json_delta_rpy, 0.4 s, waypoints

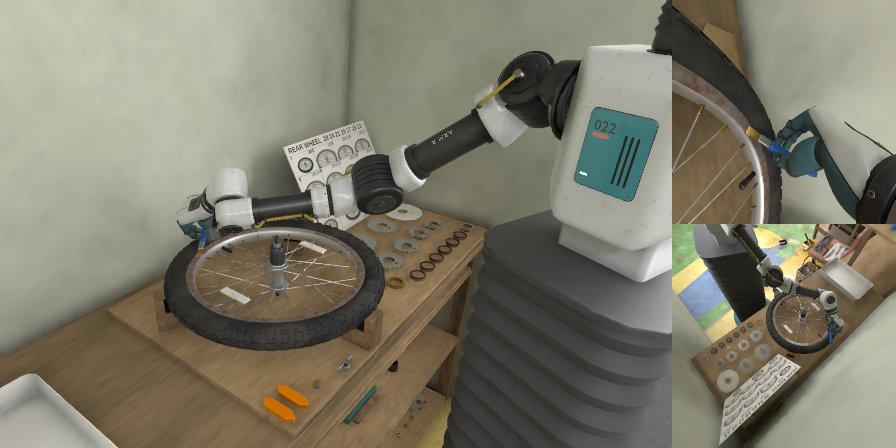R 431 -721 919, -33 -46 -83, 81 -58 0, 8, tips 16 33 124, 24 56 125, 6 57 125, -10 43 56, -22 42 51. Base. Camera 706 316 1477, -48 -75 -45, -85 52 4

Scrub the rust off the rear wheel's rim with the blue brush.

{"arm": {"position": {"x": -57.6, "y": -28.3, "z": 0.6}, "rotation": {"roll": -0.7, "pitch": 0.2, "yaw": -17.8}, "grip": 0.00, "thumb": {"thumb_x": 3.2, "thumb_y": 22.0, "thumb_z": -7.9}, "index": {"index_x": -3.0, "index_y": -13.6, "index_z": -5.9}, "middle": {"middle_x": -0.1, "middle_y": -9.5, "middle_z": -4.7}, "ring": {"ring_x": -0.1, "ring_y": 0.1, "ring_z": -0.1}, "little": {"little_x": 0.8, "little_y": -0.8, "little_z": 0.7}}}
